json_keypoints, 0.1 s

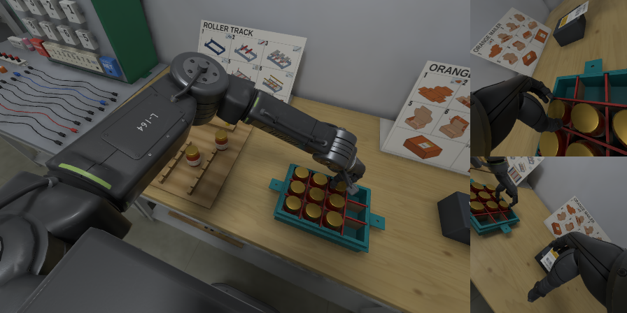R 356 -423 242, 0 0 -100, 97 25 0, 81, tips 13 -10 103, 18 89 104, 3 90 105, -11 90 102, -24 88 86. L 511 -130 84, 1 0 -100, -70 72 -1, 40, tips 13 -11 105, 20 -63 105, 5 -64 106, -8 -36 47, -18 -35 43. Base. Head 23 52. Camera 122 27 584, 56 24 -79, 39 -92 0
{"right": {"points": [356.3, -423.3, 362.4, 307.8, -436.1, 242.3, 405.1, -410.4, 242.4], "thumb": [12.5, -10.4, 103.3], "index": [17.7, 89.0, 104.3], "middle": [3.3, 89.6, 105.3], "ring": [-10.5, 89.9, 102.2], "little": [-23.7, 87.8, 85.8]}, "left": {"points": [509.7, -130.0, 204.1, 490.4, -108.1, 84.0, 532.0, -150.9, 84.3], "thumb": [13.0, -11.1, 104.6], "index": [20.3, -63.2, 105.3], "middle": [5.3, -63.6, 105.7], "ring": [-8.0, -35.5, 47.3], "little": [-18.2, -35.2, 42.6]}, "base": [0.0, 0.0, 0.000], "head": [0.399, 0.909]}

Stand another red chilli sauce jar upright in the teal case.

{"right": {"points": [355.9, -423.3, 362.7, 307.4, -436.1, 242.6, 404.7, -410.5, 242.7]}, "left": {"points": [506.0, -93.0, 242.7, 480.2, -64.4, 122.5, 534.7, -120.4, 122.9], "thumb": [13.0, -2.6, 104.6], "index": [20.3, -74.9, 105.4], "middle": [5.3, -74.8, 105.7], "ring": [-8.0, -34.0, 51.3], "little": [-18.2, -33.6, 45.1]}, "base": [0.0, 0.1, 0.000]}
